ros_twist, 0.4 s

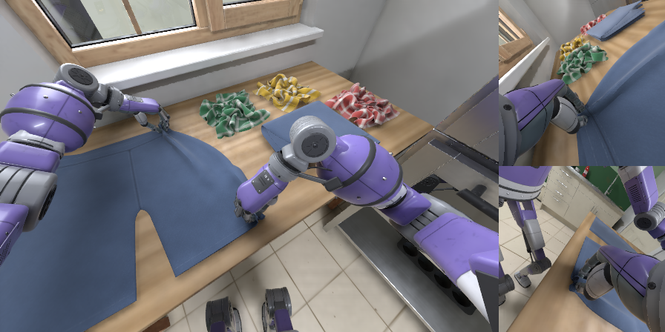R 320 -48 815, -1 4 -100, -35 94 4, 2, tips 16 42 122, 21 59 124, 4 59 124, -12 56 122. L 664 231 816, 2 -5 -100, -46 89 -5, 2, tips 16 -44 121, 21 -61 125, 4 -61 124, -13 -56 122. Base. Head -9 54. Camera 181 -11 1214, 58 -9 -81, -15 -99 0

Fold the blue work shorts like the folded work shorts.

right_twist: {linear: {x: -0.003, y: 0.003, z: 0.019}, angular: {x: 0.00, y: 0.00, z: 0.00}}
right_gripper: {position: 0.000}
right_thumb: {thumb_x: 0.000, thumb_y: 0.004, thumb_z: -0.001}
right_index: {index_x: 0.000, index_y: 0.000, index_z: 0.000}
right_middle: {middle_x: -0.002, middle_y: -0.003, middle_z: -0.001}
right_ring: {ring_x: 0.000, ring_y: -0.003, ring_z: 0.000}
left_twist: {linear: {x: -0.002, y: 0.003, z: 0.018}, angular: {x: 0.00, y: 0.00, z: 0.00}}
left_gripper: {position: 0.000}
left_thumb: {thumb_x: 0.000, thumb_y: 0.000, thumb_z: 0.000}
left_index: {index_x: 0.001, index_y: 0.004, index_z: 0.000}
left_middle: {middle_x: 0.000, middle_y: 0.000, middle_z: 0.000}
left_ring: {ring_x: 0.000, ring_y: 0.000, ring_z: 0.000}
cmd_vel: {linear: {x: 0.000, y: 0.000}, angular: {z: 0.000}}
head: {pan: 0.00, tilt: 0.00}
